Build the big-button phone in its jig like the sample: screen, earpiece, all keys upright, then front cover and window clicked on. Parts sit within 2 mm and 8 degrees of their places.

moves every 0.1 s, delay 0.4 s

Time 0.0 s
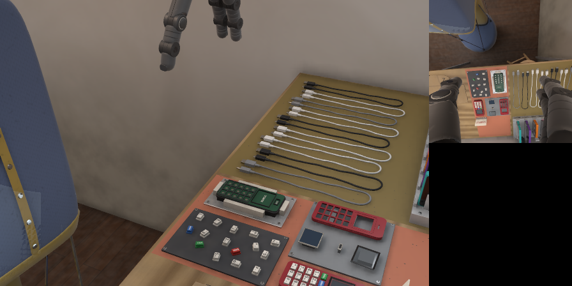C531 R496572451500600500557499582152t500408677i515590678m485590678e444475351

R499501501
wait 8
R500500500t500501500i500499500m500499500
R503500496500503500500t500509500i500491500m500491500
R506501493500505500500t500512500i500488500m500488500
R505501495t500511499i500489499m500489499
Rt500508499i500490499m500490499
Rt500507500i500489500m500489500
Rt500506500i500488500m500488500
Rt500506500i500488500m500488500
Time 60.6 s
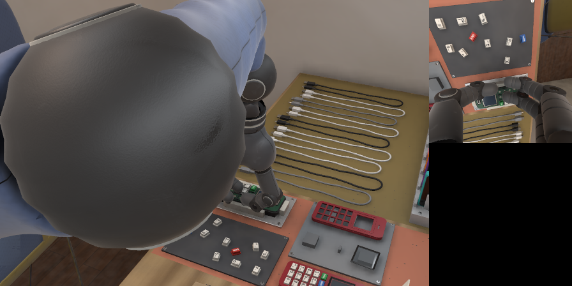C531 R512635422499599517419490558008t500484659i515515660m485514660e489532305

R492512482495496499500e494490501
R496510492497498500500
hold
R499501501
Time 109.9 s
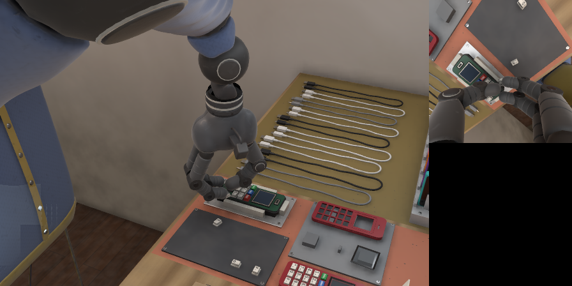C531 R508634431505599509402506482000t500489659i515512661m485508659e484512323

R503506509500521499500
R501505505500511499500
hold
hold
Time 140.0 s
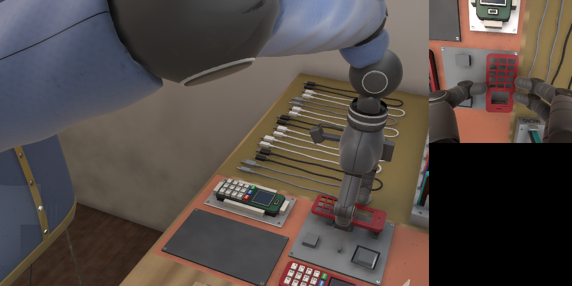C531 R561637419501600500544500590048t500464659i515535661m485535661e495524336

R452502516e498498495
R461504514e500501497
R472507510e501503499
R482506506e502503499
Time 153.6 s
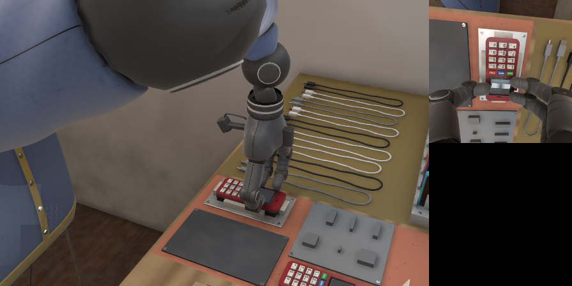C531 R525639432506600503544495590034t500471658i515527660m485528660e493522329

hold
Rt500501500
Rt500499500i500501500m500501500
Rt500497500i500502500m500503500
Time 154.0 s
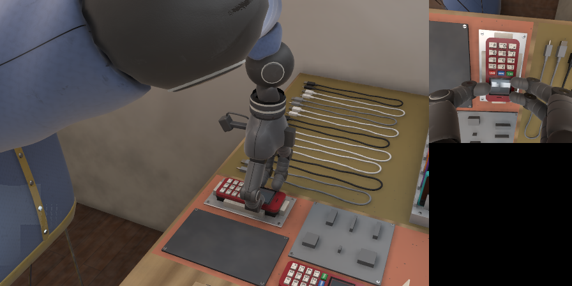C531 R525639432502600502544497590034t500471658i515527660m485528660e493522331

Ri500503500
hold
hold
hold
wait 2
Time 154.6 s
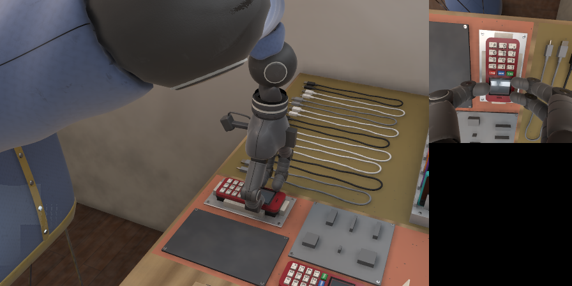C531 R525639432502600501544498590037t500469658i515528660m485529660e494522331

Rt500499501
R499501500
Rt500498501
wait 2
R499498500499500501500t500499500e498495502
R499496500t500505500i500496500m500496500
Rt500506500i500495500m500495500
R499499501
Rt500503500i500495500m500495500
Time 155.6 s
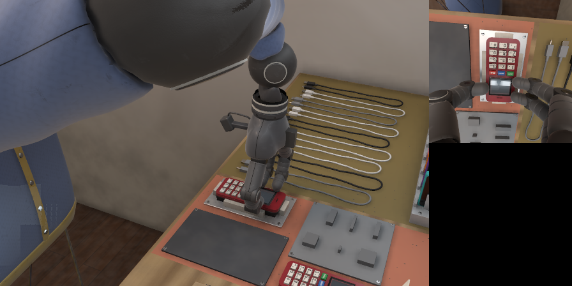C531 R525639431501600501544498590040t500467659i515530660m485530660e494522331

Rt500502500
Rt500502500
Rt500500499
Rt500506497i500494498m500494498
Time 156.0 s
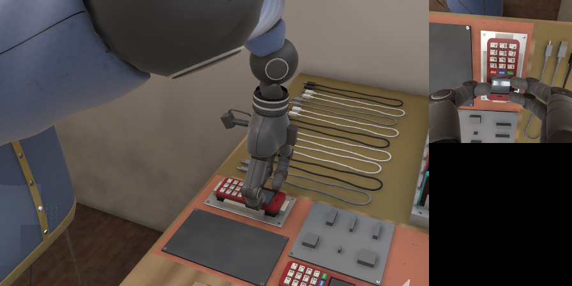C531 R525638431501600500544499590031t500473659i515526660m485526660e493521332

R499501500t500501499i500499500m500499500
R499503500t500506498i500495498m500495498
R500505500t500499502i500503501m500502501
R500507501
R499508501
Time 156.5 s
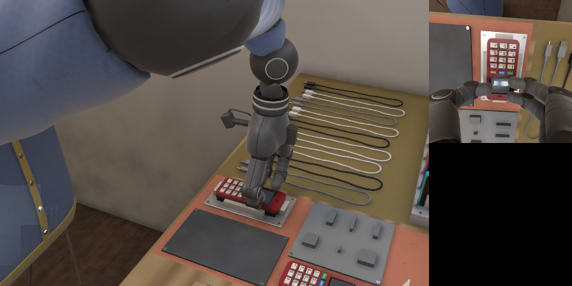C531 R525638431501600500544499590024t500475658i515522659m485522660e493521332

R499510501i500503502m500504502
R499513501t500497502
R499515501i500504503m500505503
R499515500t500496504
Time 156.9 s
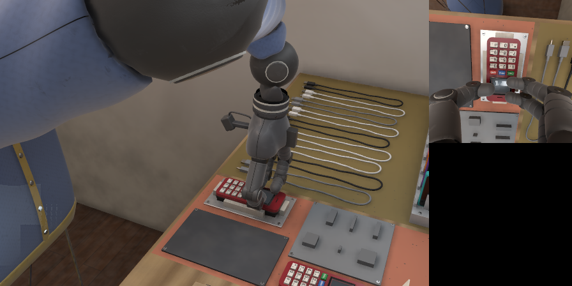C531 R525639431501600500544499590019t500478657i515520659m485520659e493522332

Ri500505504m500506504
R499514500t500496505i500505505m500506505
R499510501t500495506m500507505
R499505501t500489506i500511505m500512505
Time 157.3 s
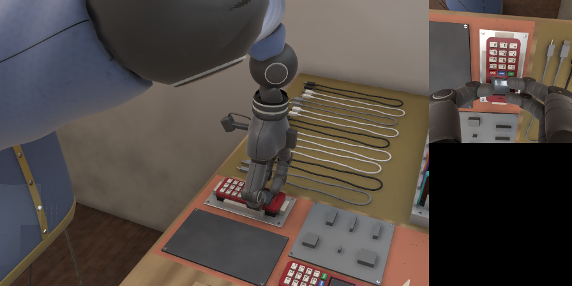C531 R525640431501600501544499590020t500478656i515520657m485520658e494522332

R499501501t500480507i500520505m500521505
R499497501t500478506i500522504m500523504
R499496501t500480505i500519503m500519503
R499496501t500492500i500503499m500503499e497493502
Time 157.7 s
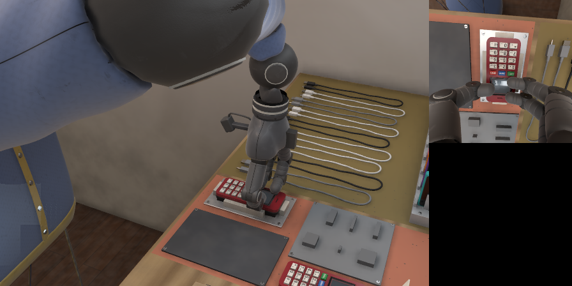C531 R525640431501600501544499590020t500478656i515521658m485520658e494522332

R499496500t500505497i500494498m500493498e497493502
R499497500t500509496i500492498m500491498e499497501
Rt500508497
R500500501i500497499m500497499
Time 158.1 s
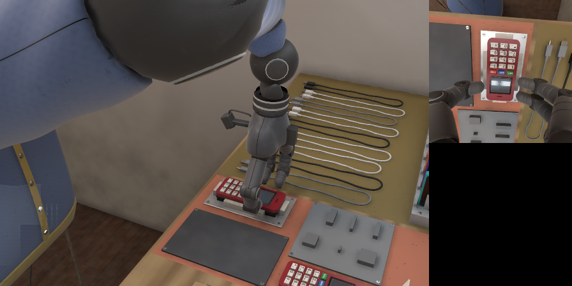C531 R525638431501600500544499590064t500456663i515542663m485543663e493522332

hold
R499500501
hold
hold
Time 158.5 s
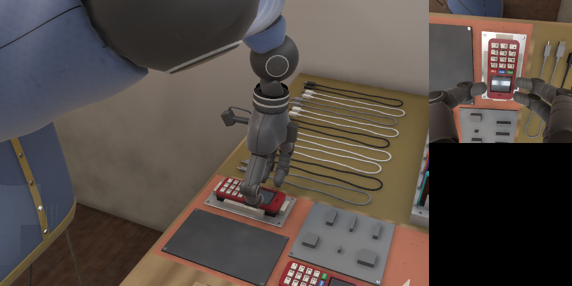C531 R525637431501600500544500590048t500464659i515535661m485535661e492520332

hold
R499497500t500496507i500509513m500509513
R499491501t500487516i500515517m500515517
R497483502t500484516
R494477504t500488511i500508507m500508507e490482503
R489471506e481466508
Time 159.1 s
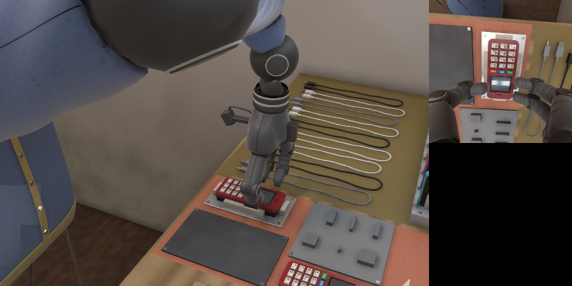C531 R525637431501600500544499590046t500465658i515534660m485534660e492520332

R485467508e477462510
R480466510e480469508
R477469512
R476474512
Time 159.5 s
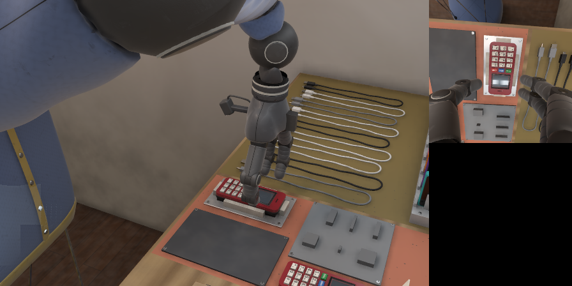C531 R524630432501600500544499590077t500450676i515549677m485549677e490516332

R479479511
R484486508
R490492506
R495497503
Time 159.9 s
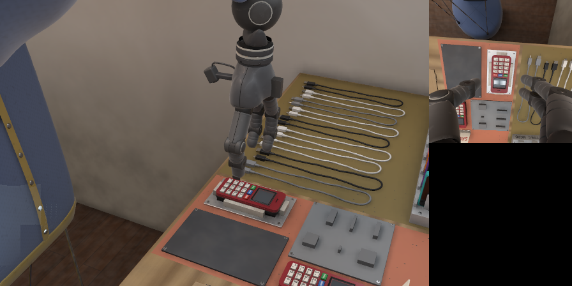C531 R517616436501600500544499590080t500448677i515551678m485551678e482502335

hold
hold
hold
hold
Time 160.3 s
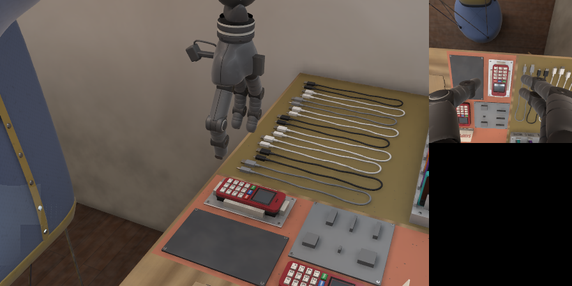C531 R510609439501600500544499590080t500448677i515551678m485551678e479499336

hold
hold
hold
hold
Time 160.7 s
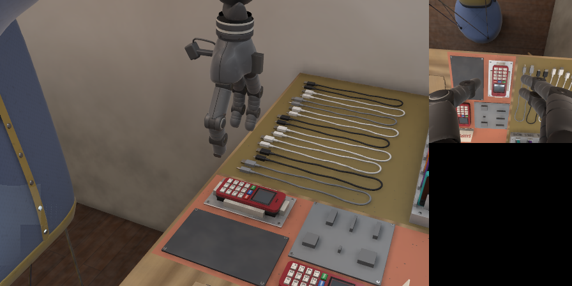C531 R510609439501600501544499590080t500448677i515551678m485551678e479499336

hold
hold
hold
hold
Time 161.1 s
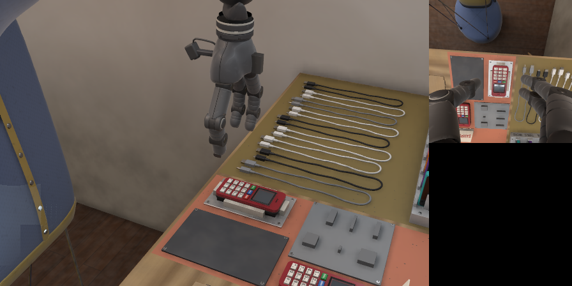C531 R510609439501600501544499590080t500448677i515551678m485551678e479499336

done
